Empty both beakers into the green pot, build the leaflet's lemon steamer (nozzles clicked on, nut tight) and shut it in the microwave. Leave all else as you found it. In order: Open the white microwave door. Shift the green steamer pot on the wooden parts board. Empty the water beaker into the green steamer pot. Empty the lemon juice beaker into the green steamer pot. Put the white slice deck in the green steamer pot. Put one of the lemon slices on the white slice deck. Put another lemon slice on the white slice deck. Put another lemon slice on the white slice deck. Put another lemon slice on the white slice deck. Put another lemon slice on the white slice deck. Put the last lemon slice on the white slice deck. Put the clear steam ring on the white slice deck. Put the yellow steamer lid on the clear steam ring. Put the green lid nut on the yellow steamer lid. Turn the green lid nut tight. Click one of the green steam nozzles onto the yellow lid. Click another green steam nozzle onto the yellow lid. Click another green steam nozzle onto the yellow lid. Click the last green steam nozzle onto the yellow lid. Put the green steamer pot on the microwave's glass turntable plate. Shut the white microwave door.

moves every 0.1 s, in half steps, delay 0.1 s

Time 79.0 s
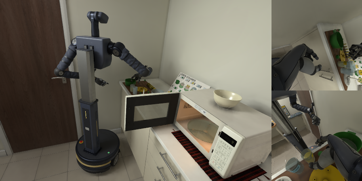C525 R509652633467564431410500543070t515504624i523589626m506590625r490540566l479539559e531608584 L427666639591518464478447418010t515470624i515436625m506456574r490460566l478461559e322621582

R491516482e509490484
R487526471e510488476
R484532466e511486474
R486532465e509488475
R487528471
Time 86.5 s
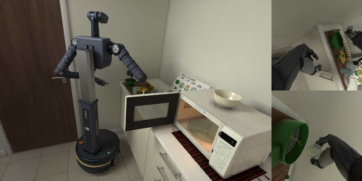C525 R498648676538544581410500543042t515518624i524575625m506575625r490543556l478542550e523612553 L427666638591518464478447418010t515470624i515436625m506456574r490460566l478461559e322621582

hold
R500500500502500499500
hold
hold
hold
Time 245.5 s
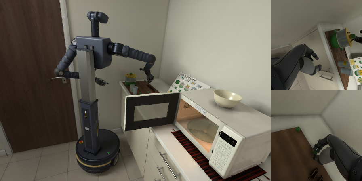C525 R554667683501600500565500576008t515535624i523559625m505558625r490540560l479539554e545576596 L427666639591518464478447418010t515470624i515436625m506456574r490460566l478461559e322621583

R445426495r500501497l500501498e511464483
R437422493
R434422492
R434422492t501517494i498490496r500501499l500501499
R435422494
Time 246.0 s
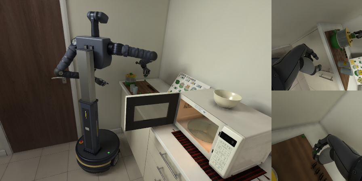C525 R538646681501600500565499576008t515535624i523559625m505558625r490541557l479541552e547569591 L427666639591518464478447418010t515470624i515436625m506456574r490460566l478461559e322621583

R434424492498502501500
R430430492r500501499l500501499e501478511
R423448491e497482524
R414466491e494492535
R407484491e489502547
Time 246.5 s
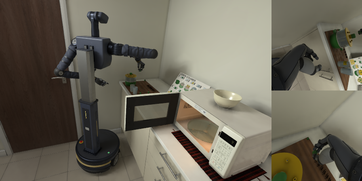C525 R521631679501600500566500575008t515535624i523559625m505558625r490542556l478542551e547564593 L427666638591518464478447418010t515470624i515436625m506456574r490460566l478461559e322621583

R402494491
R401500489500502500500
R400502487
R410510489e471520565
R426522492e468520560
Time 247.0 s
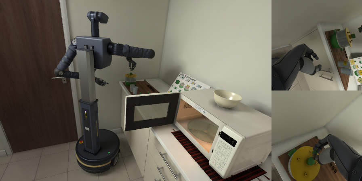C525 R494630676501600500566500575008t515535624i523559625m505558625r490542556l478542551e543568608 L427666638591518464478447418010t515470624i515436625m506456574r490460566l478461559e322621583

R452538494e476524540
R478548496
R495538498
R499524498
R500510500
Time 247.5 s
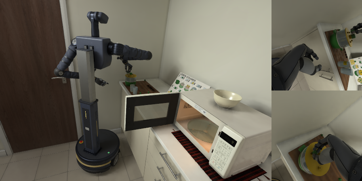C525 R485639675501600500566500575008t515535624i523559625m505558625r490542556l478542551e537574617 L427666639591518464478447418010t515470624i515436625m506456574r490460566l478461559e322621583

hold
hold
R500500500
hold
R502504499504500500500
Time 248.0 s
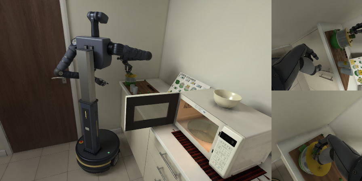C525 R485640675501600500566500575008t515535624i523559625m505558625r490542556l478542551e537575617 L427666639591518464478447418010t515470624i515436625m506456574r490460566l478461559e322621583

R500508500512500501500
R498508501
R497508499504500500500
R499508498
R500510500
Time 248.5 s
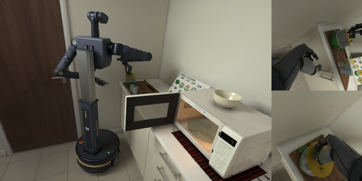C525 R485642676501600506566495575008t515535624i523558625m505558625r490542556l478542551e537577616 L427666638591518464478447418010t515470624i515436625m506456574r490460566l478461559e322621583

R500512500
R500514500
R500516500
R500516500
R500510500
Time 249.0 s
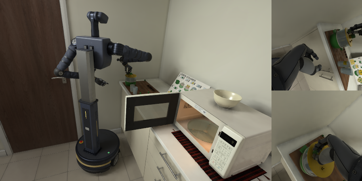C525 R485643676501600506566495575008t514535623i523558625m505558624r490542556l478542551e537577616 L427666638591518464478447418010t515470624i515436625m506456574r490460566l478461559e322621583

R502506499
R502504499
hold
hold
Rt501510497i499494498m500495498
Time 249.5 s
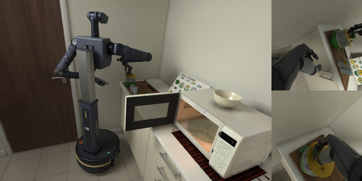C525 R485643676501600506566495575008t514535623i523558625m505558625r490542556l478542551e537577616 L427666638591518464478447418010t515470624i515436625m506456574r490460566l478461559e322621583

Rt500502500i500499500m500499500
Rt500499500i500501500m500501500
Rt500498500i500503500m500503500
Rt500497500i500503500m500503500
hold
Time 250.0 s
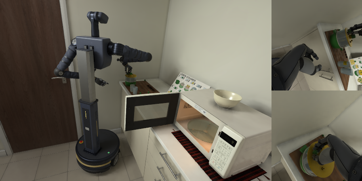C525 R485643676501600506566495575013t514533624i523561625m505560625r490542556l478542551e537577616 L427666638591518464478447418010t515470624i515436625m506456574r490460566l478461559e322621583

hold
Ri500501500m500502500r500498502l500499501
R500494500497500499500t501499500i500501500r500498506l501498505
R501484502491500500500i500502500m501502500l500498504e498482510
R501480502489500501500l501498504
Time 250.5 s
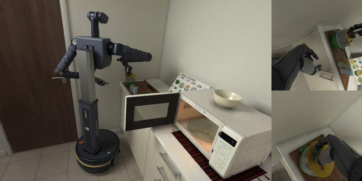C525 R486643675501600504566497575017t514531624i523563625m505563625r490540560l478540554e537577616 L427666638591518464478447418010t515470624i515436625m506456574r490460566l478461559e322621583

R501488502r500500502l500499504
R500496500r500500502l501499504
Rr500500502l500500503
Rr500500502
Rt500504500i500495500m500496500r500500503
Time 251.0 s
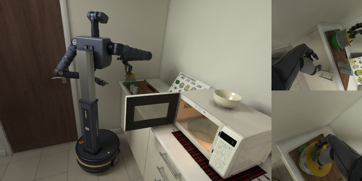C525 R486641676500600500566500575019t515530624i523564625m506564625r490540564l479539559e537575617 L427666638591518464478447418010t515470624i515436625m506456574r490460566l478461559e322621583

hold
Ri500495500m500496500
Rt500503500i500495500m500495500
Rt500503500i500495500
Ri500500499m500495500
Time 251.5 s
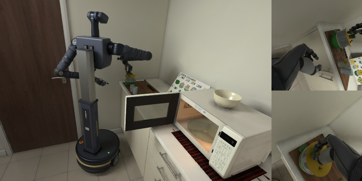C525 R486640676500600500566500575009t515534624i524558626m506558625r490540566l478539559e537575617 L427666639591518464478447418010t515470624i515436625m506456574r490460566l478461559e322621583

Rt500498500i500500499m500495500
Rt500501500i500497499m500499500
R500500500498500501500t501508498i499493499m500497498r500500498l501500499
Rt502516495i499491498m499494496r500500497l501500497
Rt501516494
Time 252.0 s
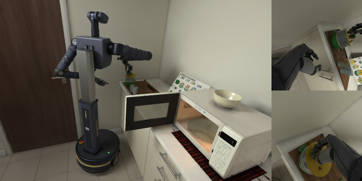C525 R486640676500600499566501575006t515535624i524556626m506556625r490540565l479539559e537574617 L427666639591518464478447418010t515470624i515436625m506456574r490460566l478461559e322621583

Rt501514496r500500497
R500502500t501514495i498491496m500493496r500500497l501500498
R500506500l501501498
R500510500t501516494i497489496m500492496r500500497l500501498
R497514499t502518493m500491496r500500497l500500498
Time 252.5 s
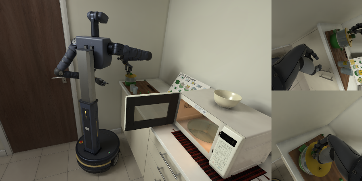C525 R486640676500600500567500575004t515537624i525556625m506555625r491540561l480540555e537574617 L427666638591518464478447418010t515470624i515436625m506456574r490460566l478461559e322621583

R497520499l500500498
R499522498r499501497l500501498
R498522501i497488495l500501498
hold
R499514498i497490496r500501499l500501499
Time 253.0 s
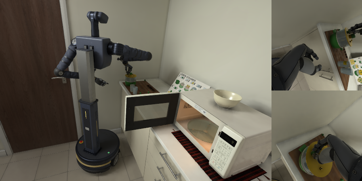C525 R486642676500600500567499575004t515537624i524556625m506555625r490541557l479541552e537575617 L427666638591518464478447418010t515470624i515436625m506456574r490460566l478461559e322621583

R499508498
R498504501
Ri498489496r500502499
hold
hold
